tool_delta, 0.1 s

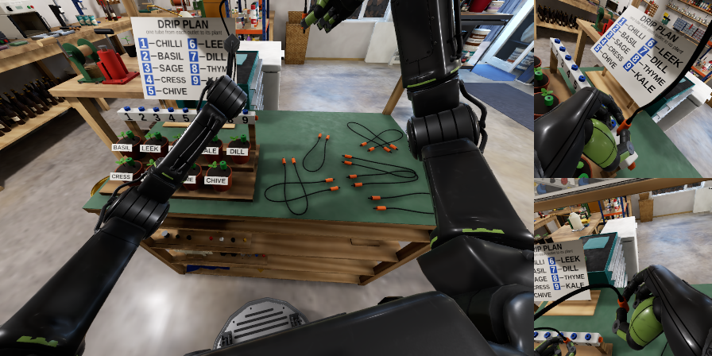R 83 76 558, -69 69 23, 28 -5 96, 2, tips 18 34 107, 19 57 108, 6 44 65, -10 42 58, -22 41 53. L -95 245 565, 40 48 78, 90 -4 -43, 2, tips 19 -34 107, 19 -57 108, 6 -45 65, -10 -43 57, -21 -41 52. Base. Camera 493, 0 74 67, 100 0 0

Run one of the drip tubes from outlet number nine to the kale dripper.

R498526470497500502498t500502499i501495498m500500500r500500500l500500500 L485501530499499498498t500495497i500505497m500500500r500500499l500500500 B500500500
